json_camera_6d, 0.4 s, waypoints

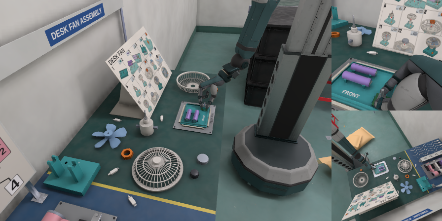R 172 -25 930, -15 98 13, -95 -18 26, 2, tips 15 34 124, 16 57 126, 7 44 63. Base. Camera 608, -4 -78 -63
{"arm": {"position": [0.172, -0.025, 0.930], "rotation": [-0.280, 0.081, -0.957, -0.948, -0.183, 0.262], "gripper": 0.002, "thumb": [0.015, 0.034, 0.124], "index": [0.016, 0.057, 0.126], "middle": [0.007, 0.044, 0.063]}, "base": [0.000, 0.000, 0.000]}

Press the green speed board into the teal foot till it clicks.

{"arm": {"position": [0.172, -0.024, 0.930], "rotation": [-0.281, 0.083, -0.956, -0.947, -0.184, 0.263], "gripper": 0.008, "thumb": [0.015, 0.029, 0.124], "index": [0.016, 0.062, 0.126], "middle": [0.007, 0.044, 0.063]}, "base": [0.000, 0.000, 0.000]}
